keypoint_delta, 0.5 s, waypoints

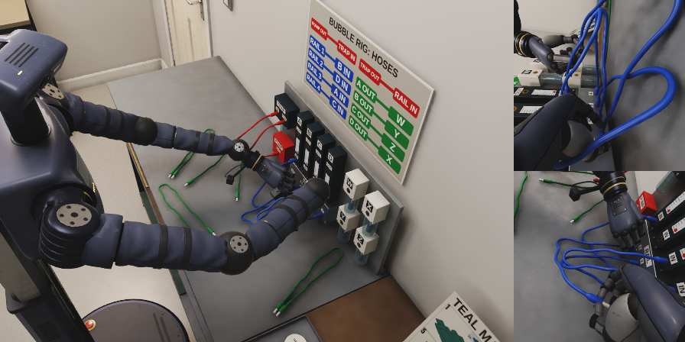R 107 1081 839, -13 96 -27, -9 26 96, 0, tips 18 36 106, 19 56 108, 6 45 62, -10 43 56, -22 41 51. L 116 1117 1029, 73 67 17, -42 22 88, 7, tips 15 -31 124, 16 -63 126, 6 -43 74, -10 -40 66, -21 -39 60. Base. Camera 1157, 0 71 71, 100 0 0

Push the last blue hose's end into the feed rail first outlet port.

R500500500500499496499501505t502514492i503487492m500500500r500501499l501499500 L501501500503497494497500507t500495500i501507500m500500500r500500499l499500500 B500500500
